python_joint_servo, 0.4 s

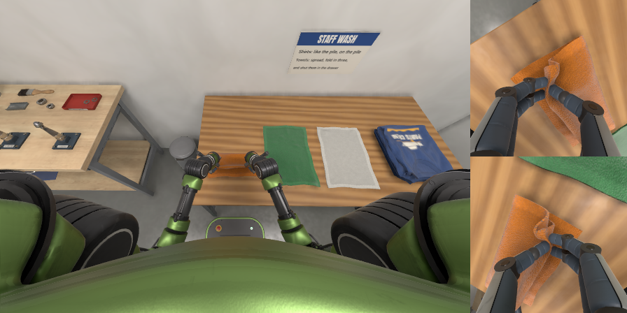R joints -21 -16 118 6 -52 163, 439 -86 877, 21 0 -98, -82 -55 -17, 0, tips 0 -7 142, 12 9 145, -12 8 145. L joints -15 -18 119 13 -53 154, 438 110 876, 20 0 -98, 80 -58 16, 1, tips 0 8 142, 12 -9 145, -12 -10 145. Torso joints 678. Base. Head 0 63. Camera 95 0 1663, 45 0 -89, 0 -100 0
right.servo_j([-0.363, -0.288, 2.068, 0.108, -0.910, 2.849])
right.gripper.move(0.000)
right.move_thumb(0.000, -0.007, 0.142)
right.move_index(0.012, 0.009, 0.145)
right.move_middle(-0.012, 0.008, 0.145)
left.servo_j([-0.267, -0.310, 2.084, 0.232, -0.930, 2.687])
left.gripper.move(0.001)
left.move_thumb(0.000, 0.008, 0.142)
left.move_index(0.012, -0.009, 0.145)
left.move_middle(-0.012, -0.010, 0.145)
torso.move(0.678)
base.move(0.000, 0.000, 0.000)
head.move(-0.002, 1.099)

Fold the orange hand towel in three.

right.servo_j([-0.383, -0.349, 2.052, 0.116, -0.834, 2.837])
right.move_thumb(0.000, 0.009, 0.133)
right.move_index(0.012, -0.006, 0.138)
right.move_middle(-0.012, -0.006, 0.138)
left.servo_j([-0.289, -0.374, 2.071, 0.231, -0.851, 2.684])
left.gripper.move(0.000)
left.move_thumb(0.000, -0.008, 0.133)
left.move_index(0.012, 0.005, 0.138)
left.move_middle(-0.012, 0.006, 0.138)
